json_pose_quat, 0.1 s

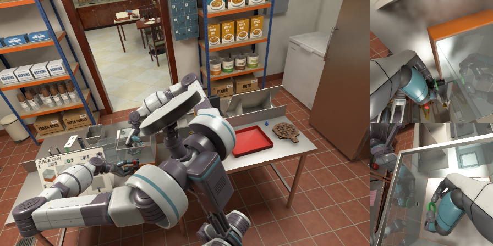R 604 -128 153, -76 24 -60, 62 56 -56, 14, tips 25 33 134, 26 80 135, 9 55 83. L 548 -49 150, -51 -86 -1, 3 -3 100, 9, tips 22 -37 153, 24 -77 154, 9 -56 79. Base. Camera -381 458 1191, 53 -59 -61, -79 -60 -11
{"right": {"position": [0.604, -0.128, 0.153], "rotation": [0.434, -0.460, -0.767, 0.102], "gripper": 0.014, "thumb": [0.025, 0.033, 0.134], "index": [0.026, 0.080, 0.135], "middle": [0.009, 0.055, 0.083]}, "left": {"position": [0.548, -0.049, 0.150], "rotation": [0.676, 0.688, -0.172, -0.198], "gripper": 0.009, "thumb": [0.022, -0.037, 0.153], "index": [0.024, -0.077, 0.154], "middle": [0.009, -0.056, 0.079]}, "base": [0.000, 0.000, 0.000]}

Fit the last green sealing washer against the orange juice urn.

{"right": {"position": [0.604, -0.127, 0.153], "rotation": [0.434, -0.460, -0.768, 0.103], "gripper": 0.000, "thumb": [0.024, 0.035, 0.133], "index": [0.027, 0.077, 0.134]}, "left": {"position": [0.552, -0.054, 0.151], "rotation": [0.676, 0.688, -0.171, -0.198], "gripper": 0.000, "thumb": [0.025, -0.059, 0.146], "index": [0.028, -0.053, 0.145]}}
